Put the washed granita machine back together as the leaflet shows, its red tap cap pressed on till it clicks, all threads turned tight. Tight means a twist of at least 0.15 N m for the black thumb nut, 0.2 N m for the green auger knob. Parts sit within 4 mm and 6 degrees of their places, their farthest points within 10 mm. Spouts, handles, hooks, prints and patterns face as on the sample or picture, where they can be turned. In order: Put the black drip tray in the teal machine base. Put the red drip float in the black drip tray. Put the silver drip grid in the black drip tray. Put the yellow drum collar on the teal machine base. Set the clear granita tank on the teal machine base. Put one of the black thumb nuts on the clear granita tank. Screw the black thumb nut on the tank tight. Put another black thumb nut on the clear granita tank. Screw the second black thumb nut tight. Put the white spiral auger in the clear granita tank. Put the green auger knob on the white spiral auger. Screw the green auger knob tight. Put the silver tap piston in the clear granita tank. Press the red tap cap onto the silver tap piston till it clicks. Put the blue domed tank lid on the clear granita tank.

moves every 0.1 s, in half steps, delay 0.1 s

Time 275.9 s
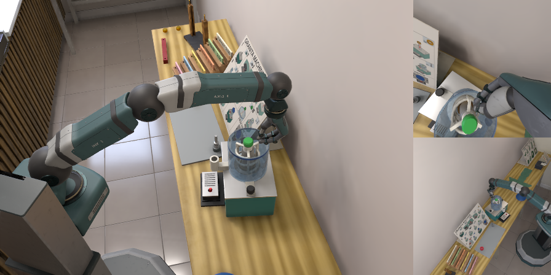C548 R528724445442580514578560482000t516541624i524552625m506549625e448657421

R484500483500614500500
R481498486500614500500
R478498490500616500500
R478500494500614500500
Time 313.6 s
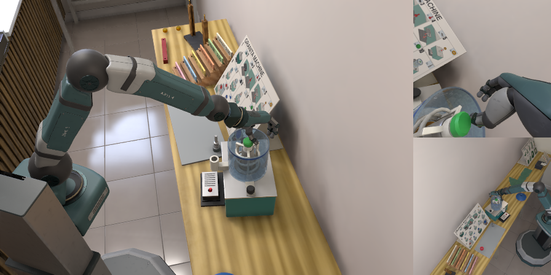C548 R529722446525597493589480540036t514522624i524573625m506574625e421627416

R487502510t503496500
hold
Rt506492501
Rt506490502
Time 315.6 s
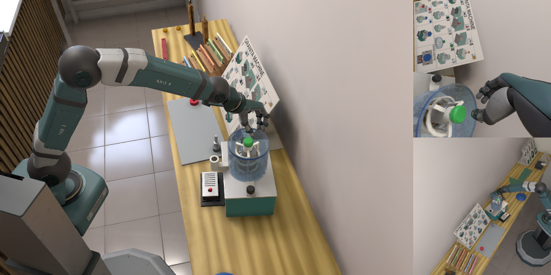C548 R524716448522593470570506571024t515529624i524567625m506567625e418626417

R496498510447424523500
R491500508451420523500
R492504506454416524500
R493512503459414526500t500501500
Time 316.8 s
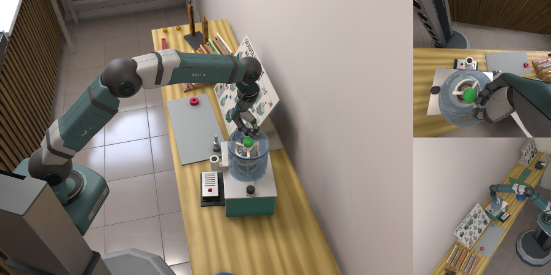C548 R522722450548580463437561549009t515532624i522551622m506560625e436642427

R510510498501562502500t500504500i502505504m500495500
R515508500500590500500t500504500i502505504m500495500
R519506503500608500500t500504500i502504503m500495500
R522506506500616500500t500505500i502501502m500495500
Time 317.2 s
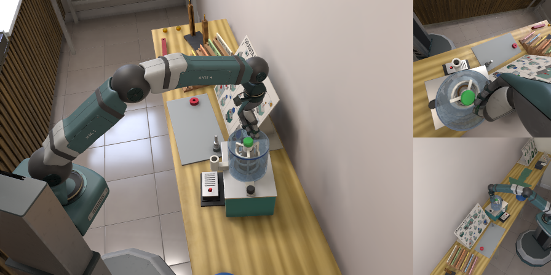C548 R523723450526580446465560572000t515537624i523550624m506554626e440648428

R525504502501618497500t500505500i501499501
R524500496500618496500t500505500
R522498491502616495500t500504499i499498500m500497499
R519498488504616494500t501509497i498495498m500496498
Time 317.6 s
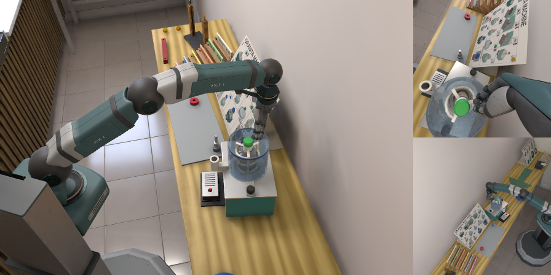C548 R526724449472580447539560570000t515541625i524551626m506550626e448660428

R517500484505614496500t500505498i499497499m500498499
R514500481504614498500t500503499m500499499
R510500478502616504500
R506502478502616506500
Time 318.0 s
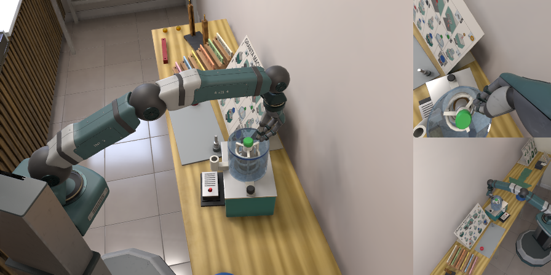C548 R528724448446582480577558528000t515542624i524550626m506550625e449661424

R501502478500616504500
R495500478501616502500t500504499
R491500478500616500500
R487500479500614500500
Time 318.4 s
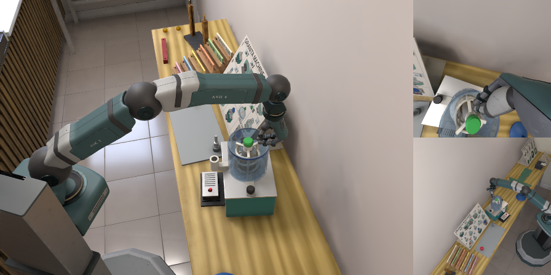C548 R527724444450580533567560456000t515542624i524550626m506550625e446653419

R482500484500614500500
R480500489500616500500
R477500492500616500500t500503499
R477498497500610500500
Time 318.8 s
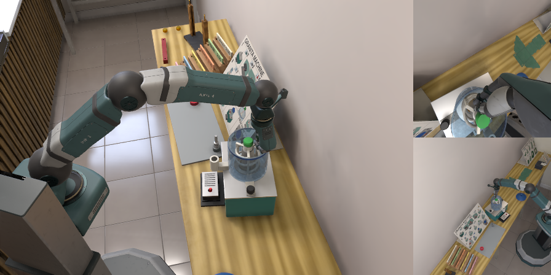C548 R525724443490580559514560421000t515542624i524550626m506550625e438642417

R479498502500602500500
R484500504501572502500
R489500505501532502500t500503499
hold
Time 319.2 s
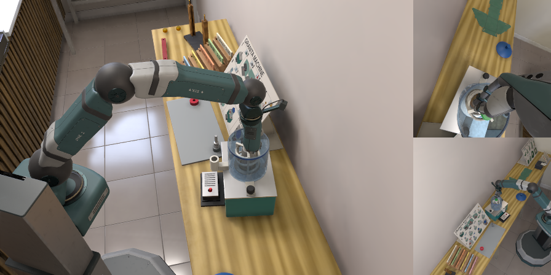C548 R524724442521580557474561425000t515542624i524550626m507552626e434638417

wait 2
R493498505i499499499
R493496505t500497500i500504500m500503499
Rt500488500i501514501m500511499
R493496505t500484500i502514500m500514500
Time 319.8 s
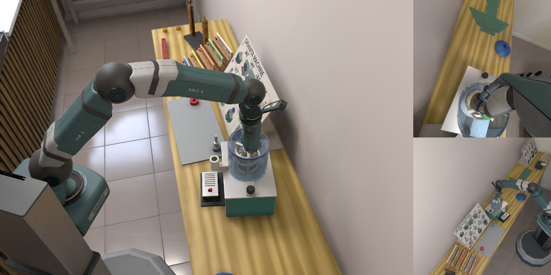C548 R524723442521580557473561425000t515542624i524551625m507553626e434638417

Ri500514500m500513499
Ri499507499m499511500
Rm499508500
R499502503500500500500m498506500
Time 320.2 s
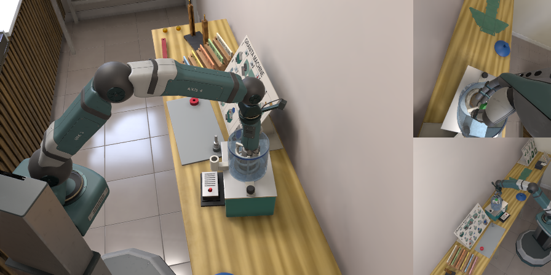C548 R523723443521580557473561425026t515527624i524567625m507568624e433637418

Rm498504501
Rm498502501
R500500500m499500501
R500500500m500499501
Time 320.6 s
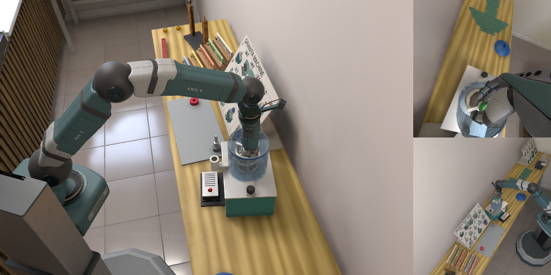C548 R523723443521580557473561425029t515526624i524568625m506572625e433637418

Rm500498501
R499500503t500502500i500498500m501496500
R501500502500496500500m501495500
R503500501500488500500t500504499i500499500m501498499
R509498501500460500500t501508498i500497499m500495498
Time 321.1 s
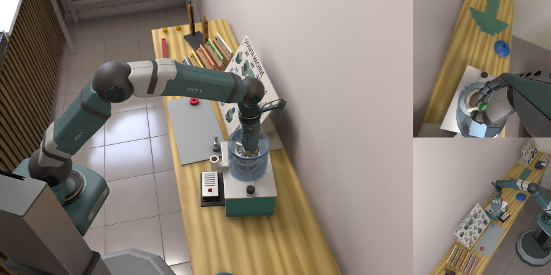C548 R523723443521580557474560425026t515527624i524566625m506570626e434637418

R515496500500430500500t501513497i499494499m499493498
R520498500500406500500t501512497i499494499m499494498
R523498503500392500500m500496499
R523500508500386500500t499490503i501505502m501503502
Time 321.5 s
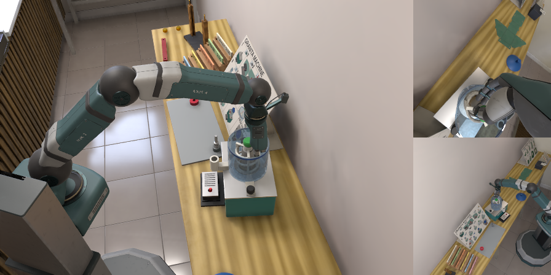C548 R525722443494580560508560421010t516538622i523561624m506563624e437641417

R521500513500384500500i501506501
R516500517500384500500i501505501
R515504520500384500500
R511506521501384497500m500506501
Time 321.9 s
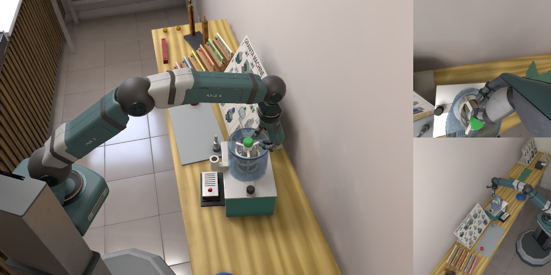C548 R527722444452580537563560452019t515530624i524565625m506562624e445652419

R507506525500384496500m500508502
R498506527499384494500m501511503
R492506527498384494500m501511503
R487506525497384497500m501510503
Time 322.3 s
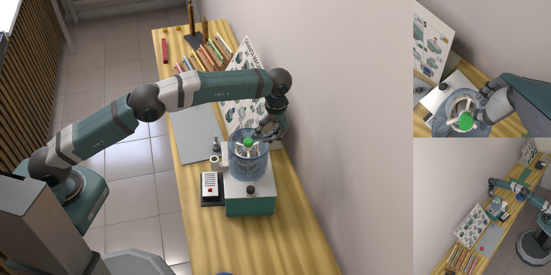C548 R528722447443582490581558514021t515528625i524566625m506562624e449659423

R483506522496384502500m501510503
R482508519493384505500
R478510514495384509500m501509503
R473510509494384507500
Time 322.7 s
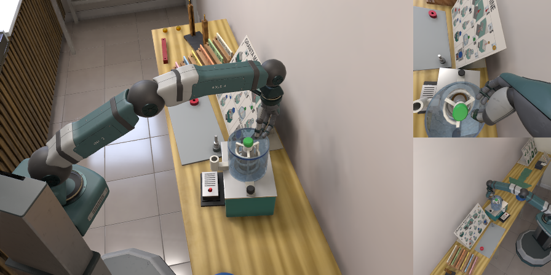C548 R527722449476581447538558572022t515528625i524566625m506565625e447658428

R469512504496384506500
R466514497497382503500m502510503
R471512493497384503500t500506500i500495500m501501503
R479510492497390503500m500496500
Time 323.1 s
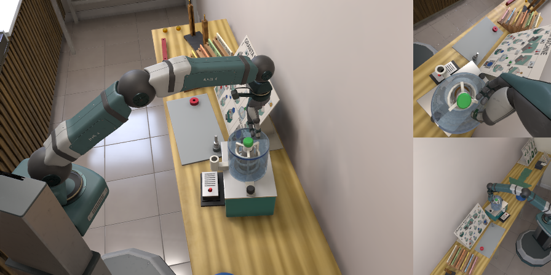C548 R524722450517580442481560578023t515528625i524566625m506565626e442651429

R483508490499404503500t500506500i500495500m500492499
R488504492500444500500t500506500i500500499m500491498
R495502493500488500500t500505500i500501500m500493499
R505502496499536503500t500505499m500494499
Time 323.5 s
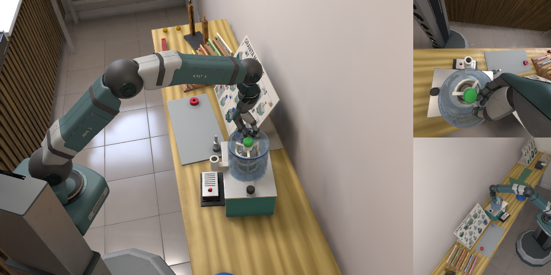C548 R522723450548579463438561550011t515535625i523561625m507560626e436643427

R509502501499570503500t500505500i501502501m500495500
R516502506501596502500t500505500m500495500
R520502507500610500500m500496500
R522500506500616500500t500503498i500497499
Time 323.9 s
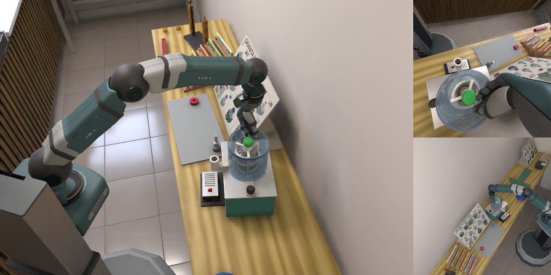C548 R523724450522580444471560574002t515541625i524563626m507553625e442651429

R522500501500616500500t500507497i499494499m499496498
R523500497503616497500t501512495i499491498m499494497
R520500491504616494500t501513495i499493498m499493496
R518500486504616494500t500505499i500499500m500498499
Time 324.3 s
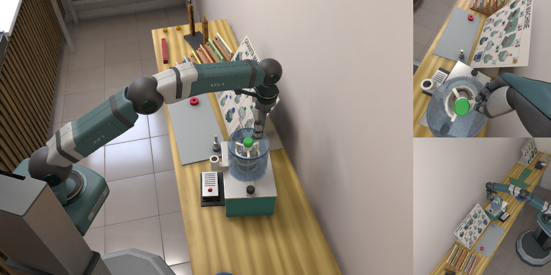C548 R526724450475580446536559572000t516545623i523556624m506550625e448660427

R516500482503616497500t499500500i500503501m500499500
R515502479503616501500
R510502478502614504500i500501500
R505504476501614506500t500502499m499500500
